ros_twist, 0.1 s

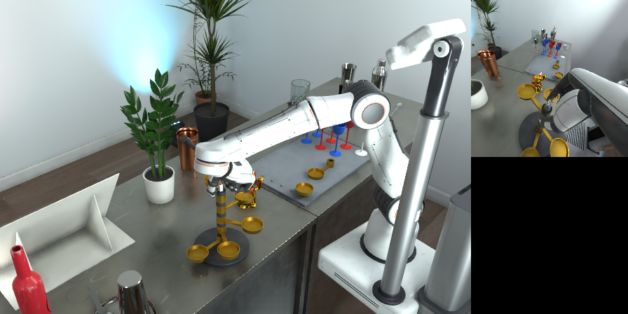R 453 357 249, 40 2 -92, 10 -99 3, 25, tips 21 34 177, 22 99 179, 9 62 102, -14 57 94, -31 55 84. Base. Camera -532 1072 1115, 67 -52 -53, -61 -79 0

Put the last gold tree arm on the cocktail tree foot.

twist: {linear: {x: -0.001, y: 0.005, z: 0.022}, angular: {x: 0.00, y: 0.00, z: 0.00}}
gripper: {position: 0.025}
thumb: {thumb_x: 0.000, thumb_y: 0.000, thumb_z: 0.000}
index: {index_x: 0.000, index_y: 0.000, index_z: 0.000}
middle: {middle_x: 0.001, middle_y: -0.002, middle_z: 0.017}
ring: {ring_x: 0.000, ring_y: 0.000, ring_z: 0.000}
little: {little_x: 0.000, little_y: 0.000, little_z: 0.000}
cmd_vel: {linear: {x: 0.000, y: 0.000}, angular: {z: 0.00}}
